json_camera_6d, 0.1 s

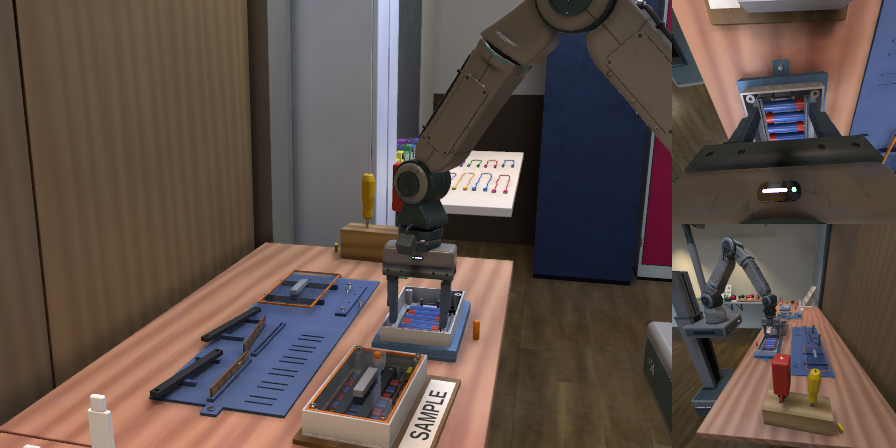R 133 150 1157, 0 97 24, -96 -6 26, 70. Base. Camera 470, 0 -97 -24
{"arm": {"position": [0.133, 0.150, 1.157], "rotation": [-0.272, 0.230, -0.934, -0.962, -0.064, 0.264], "gripper": 0.070}, "base": [0.000, 0.000, 0.000]}

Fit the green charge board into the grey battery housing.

{"arm": {"position": [0.133, 0.127, 1.152], "rotation": [-0.272, 0.230, -0.934, -0.962, -0.063, 0.265], "gripper": 0.070}, "base": [0.000, 0.000, 0.000]}
